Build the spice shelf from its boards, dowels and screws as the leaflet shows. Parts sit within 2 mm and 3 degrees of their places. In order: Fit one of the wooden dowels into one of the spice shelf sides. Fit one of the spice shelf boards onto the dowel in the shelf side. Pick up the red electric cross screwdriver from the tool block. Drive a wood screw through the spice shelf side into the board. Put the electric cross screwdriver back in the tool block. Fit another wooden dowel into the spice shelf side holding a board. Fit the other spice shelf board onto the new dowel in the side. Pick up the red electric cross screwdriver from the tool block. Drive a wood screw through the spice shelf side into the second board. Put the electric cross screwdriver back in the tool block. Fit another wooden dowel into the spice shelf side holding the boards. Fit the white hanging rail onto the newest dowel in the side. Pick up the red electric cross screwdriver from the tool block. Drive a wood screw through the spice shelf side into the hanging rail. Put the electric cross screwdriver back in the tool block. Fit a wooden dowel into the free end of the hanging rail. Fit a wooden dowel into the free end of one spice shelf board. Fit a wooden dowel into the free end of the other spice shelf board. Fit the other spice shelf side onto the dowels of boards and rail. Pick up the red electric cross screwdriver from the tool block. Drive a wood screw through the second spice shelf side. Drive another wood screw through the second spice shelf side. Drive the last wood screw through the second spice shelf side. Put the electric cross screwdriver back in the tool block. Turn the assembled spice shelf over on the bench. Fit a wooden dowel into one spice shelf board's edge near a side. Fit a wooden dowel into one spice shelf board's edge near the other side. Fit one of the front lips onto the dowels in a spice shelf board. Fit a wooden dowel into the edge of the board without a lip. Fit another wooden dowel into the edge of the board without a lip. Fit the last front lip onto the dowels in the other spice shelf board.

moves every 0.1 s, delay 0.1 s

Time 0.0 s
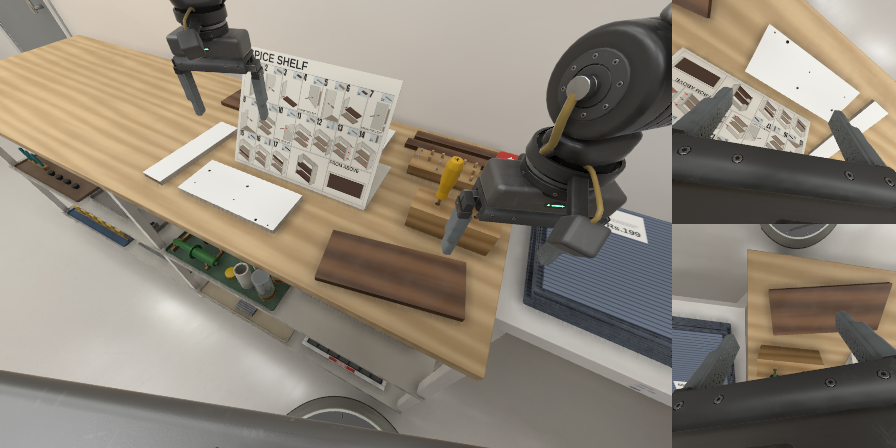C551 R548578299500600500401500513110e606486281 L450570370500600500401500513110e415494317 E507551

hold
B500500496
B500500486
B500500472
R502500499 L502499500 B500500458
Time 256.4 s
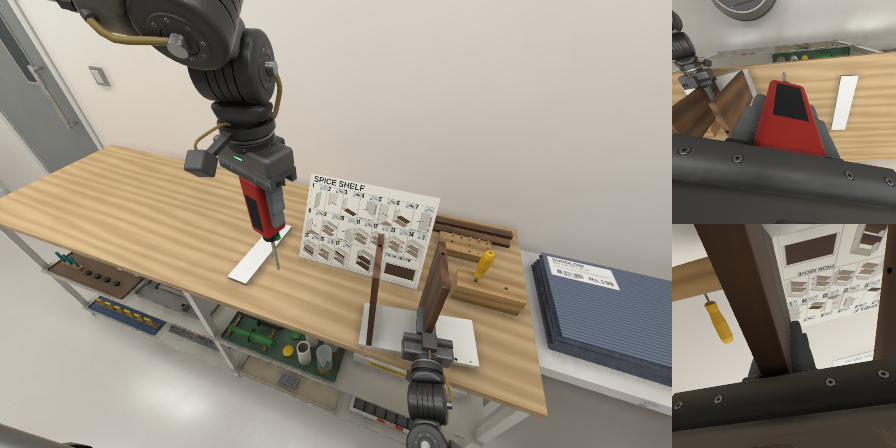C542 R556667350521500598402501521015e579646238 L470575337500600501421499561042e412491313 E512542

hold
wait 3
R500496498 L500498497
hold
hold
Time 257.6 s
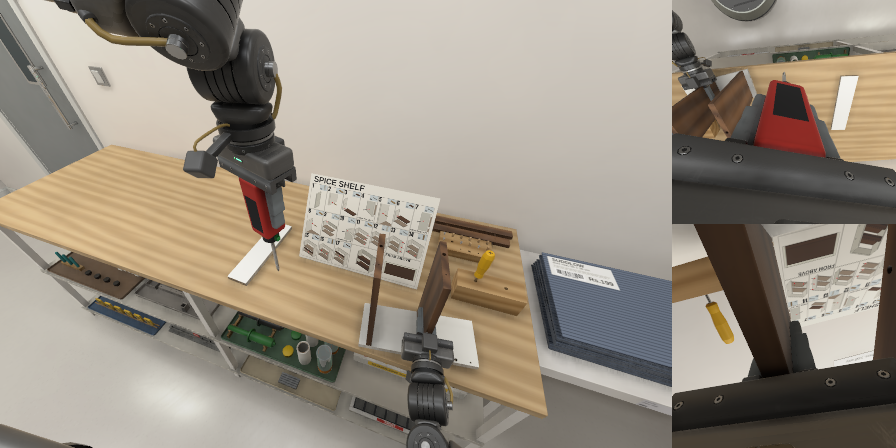C542 R556667350521500598402501521015e579646238 L469575336500600501421499561042e411491313 E512542

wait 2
R500498499
R500499499
hold
R499499498
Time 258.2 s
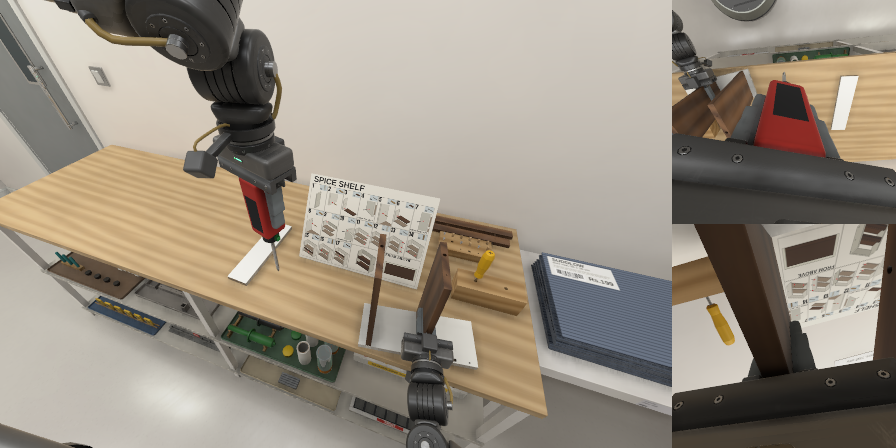C542 R556667350521501598402500521015e579646238 L469575336500600501421499561042e411491314 E512542

R499499498
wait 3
R500499499
hold
R500502499501500499517
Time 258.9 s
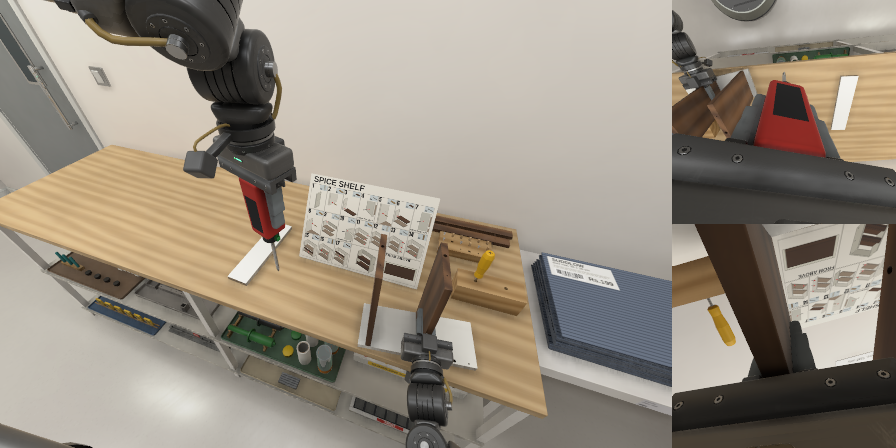C542 R556668350521501598402500521015e579646238 L469575336500600501421499561042e411491314 E512542

hold
hold
hold
hold
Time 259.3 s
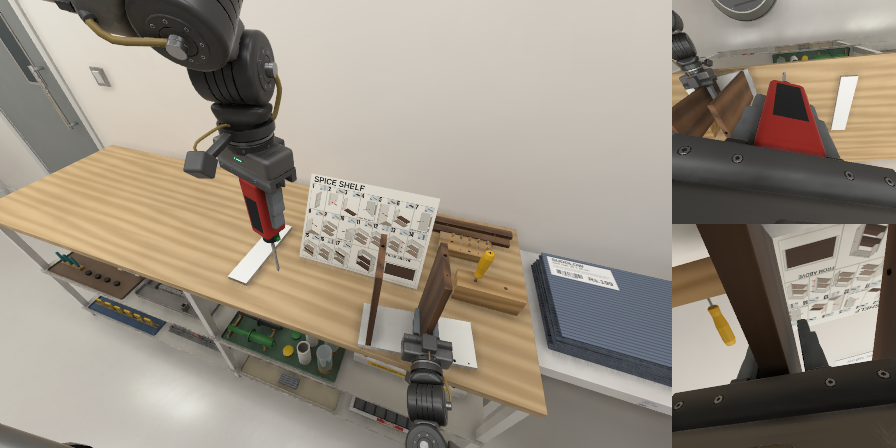C542 R556668350521500598402500521032e579647238 L470575336500600501421499561042e412491314 E512542

R500500499
L500497499
R499500496 L500491499
R498500491 L500483499
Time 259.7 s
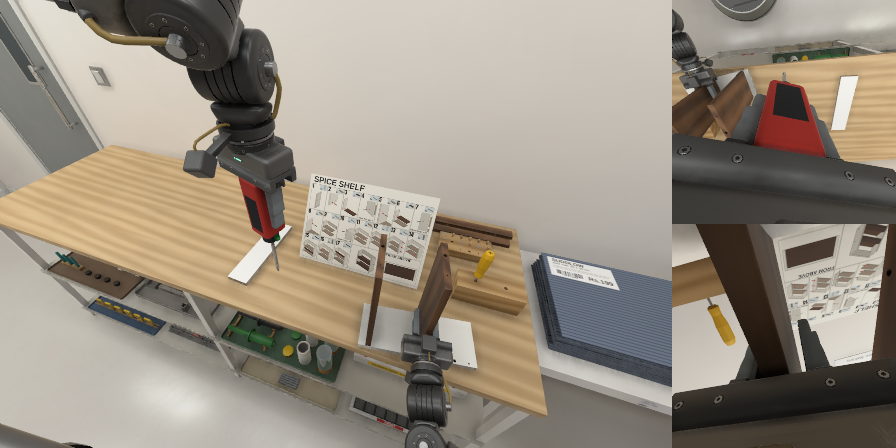C542 R556668349521500598402500521032e579647238 L469574336500600501421499561042e411491313 E512542

R496500479 L501473500
R494499468 L501467499
R492499459500499500500 L501469498e504484484
R493499456499498500500 L500476498e504487487
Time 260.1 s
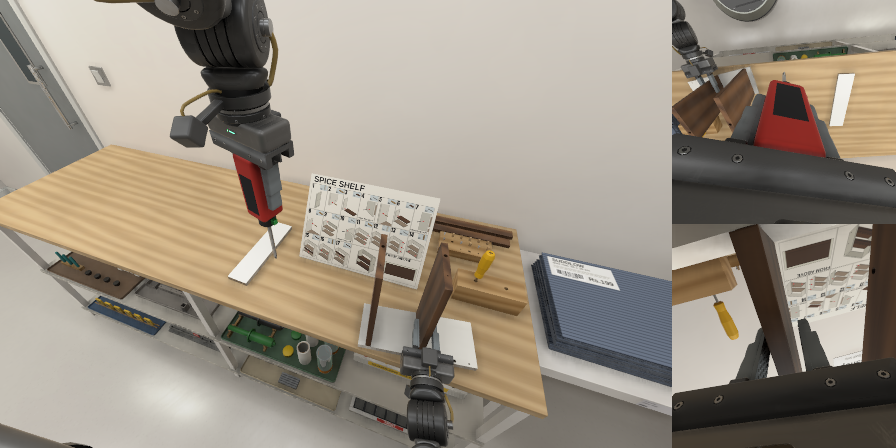C542 R554668338520500598402500520032e580648229 L470563336500600501421499562042e412486308 E512542

R499499459496493499500 L500487500e502493493
R508498466493487498500 Le501498498
R519498472490481498500
R528497474489480498500e582463486
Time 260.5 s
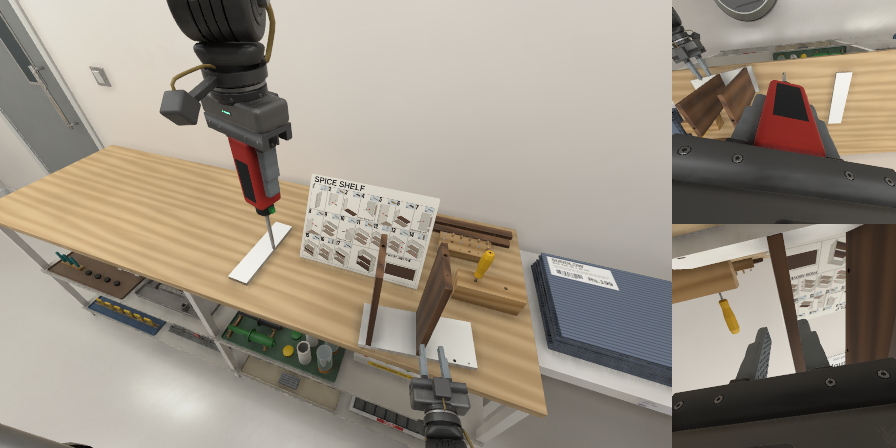C542 R556668323505509599400503504032e599643218 L470560336500600501421499561042e413484307 E512542

R537497476493488498500e567464487
R541497481499498499500
R536500496507510501500
R527502510512519502500
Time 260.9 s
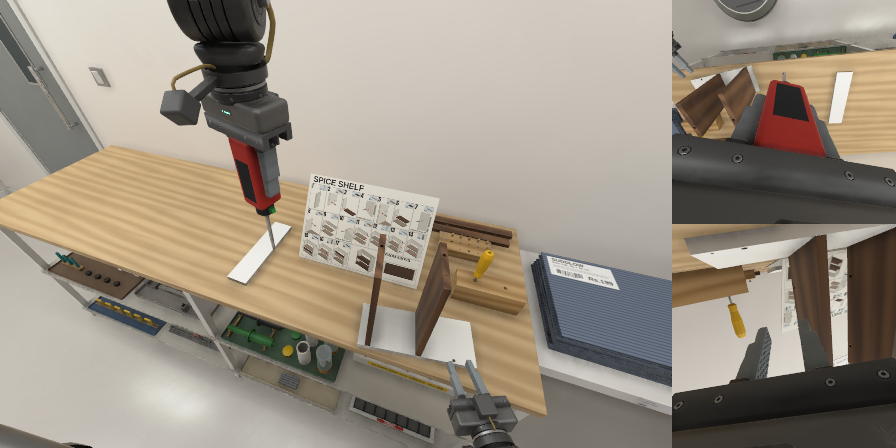C542 R571667317500512599400504499032e614633213 L469560337500600501421499561042e412484307 E512542

R515503515511519503500
R508502514508515502500
R504502508504509501500 L500499500
hold
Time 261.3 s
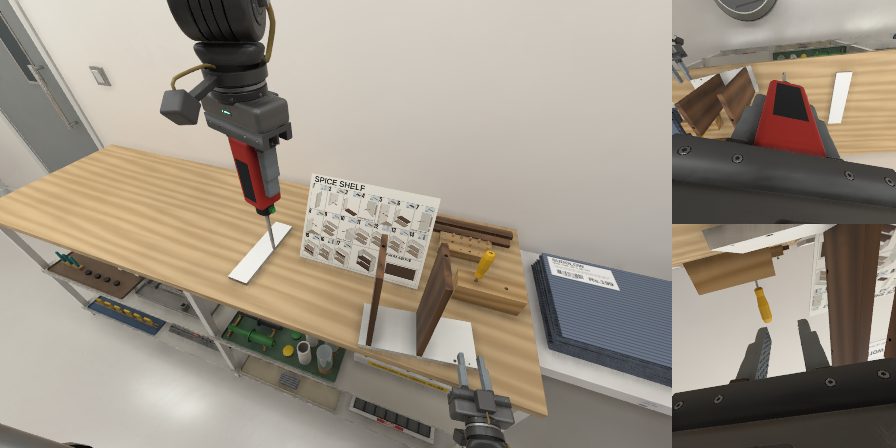C542 R576668321519501598402501519032e604640214 L470560336500600501421499561042e413484306 E512542

hold
hold
hold
hold
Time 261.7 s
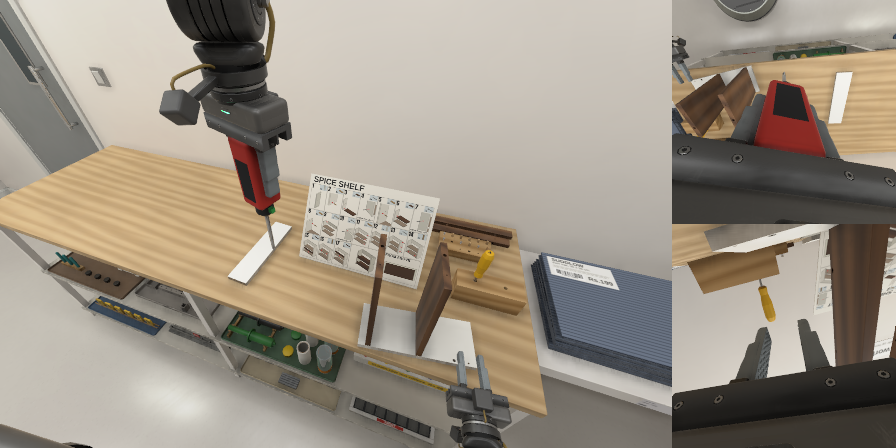C542 R576668322521501598402500521032e600642215 L469560336500600501421499561042e412484307 E512542

hold
R500500502 L500499501
R500500502501500500500 L500499501
hold
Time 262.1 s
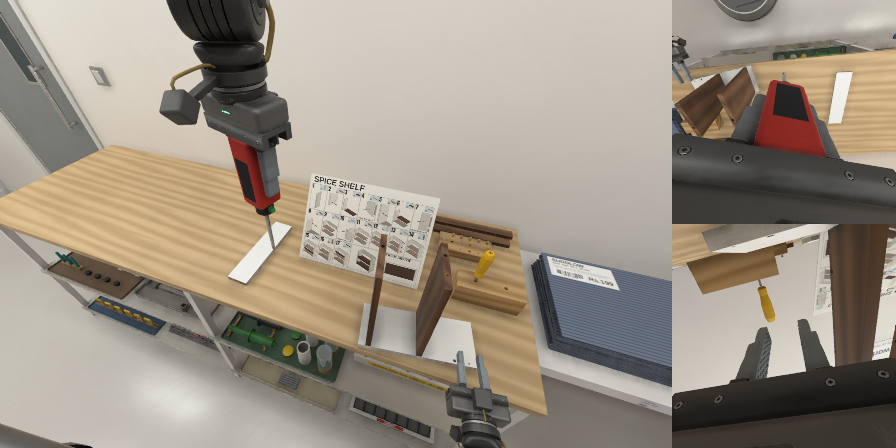C542 R576668322521501598402500521032e600642215 L469560337500600501421499561042e413484307 E512542

hold
L500499500
hold
B500500498
B502500492
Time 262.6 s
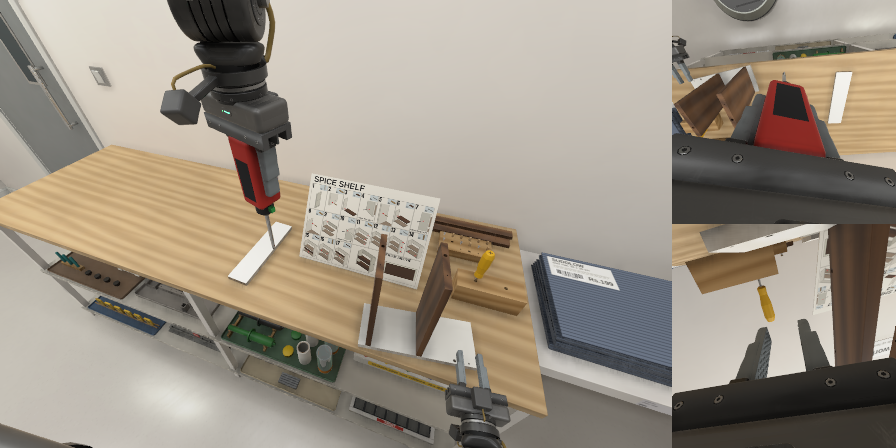C542 R576668322521500598402500521032e600642215 L469560337500600501421499561042e413484307 E512542

B505500482
B507500470
R502501500 B510500459
L503499501 B512499450
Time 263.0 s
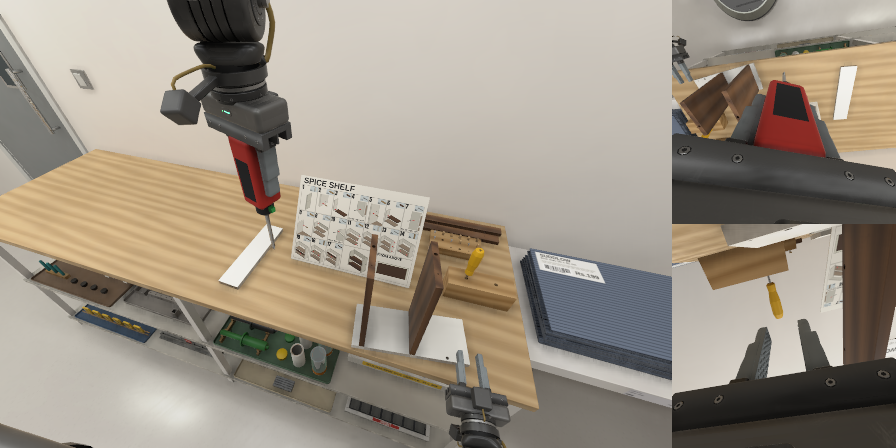C542 R576668322521500598402500521032e600642216 L470560337500600501421499561042e413484307 E512542

B514499442
B516499436
R501500499 L502499499 B518499431
B518499425
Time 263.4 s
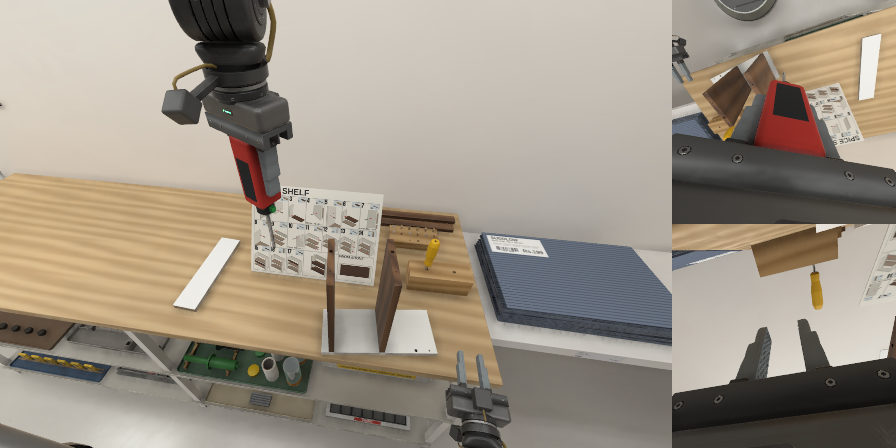C542 R576668322521500598402500521032e600642215 L470560337500600501421499561042e413484307 E512542

B519499422
B520498421
R501500499 B520498421
B518499424
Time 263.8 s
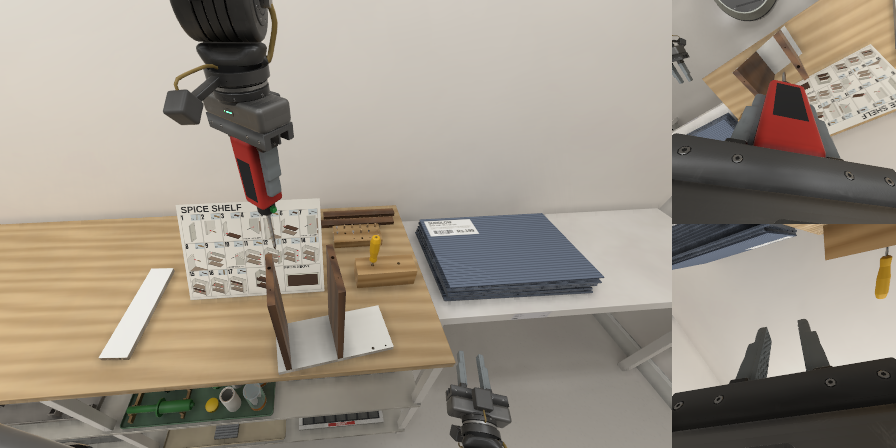C542 R576668322521500598402500521032e601642213 L470560337500600501421499561042e416484310 E512542

B518499428
L499498498 B517499432
B515499439
B513499447
